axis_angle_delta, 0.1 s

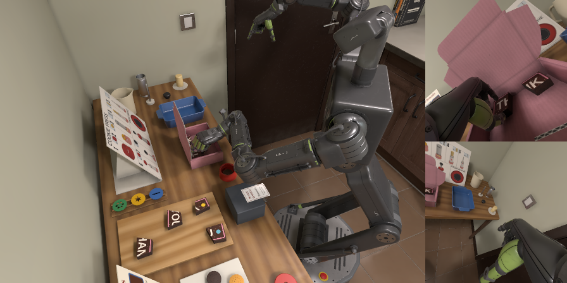R 436 -398 350, 0 0 -100, 100 0 0, 72, tips 15 -12 123, 15 106 124, 6 43 74, -10 40 66, -21 39 60. L 585 106 40, 35 30 -89, -68 -57 -46, 18, tips 15 -23 125, 15 -70 126, 6 -43 74, -10 -41 65, -22 -39 59. Base. Camera 174 921 942, 28 -67 -68, -94 -34 -6

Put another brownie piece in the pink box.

right position: 0.0 0.0 0.0; gripper: 7.2; thumb: 0.0 0.0 0.0; index: 0.0 0.0 0.0; middle: 0.0 0.0 0.0; ring: 0.0 0.0 0.0; little: 0.0 0.0 0.0
left position: -0.5 -0.4 1.8; gripper: 1.8; thumb: 0.0 0.0 0.0; index: 0.0 0.0 0.0; middle: 0.0 0.0 0.0; ring: 0.0 0.1 0.1; little: 0.0 0.0 0.0
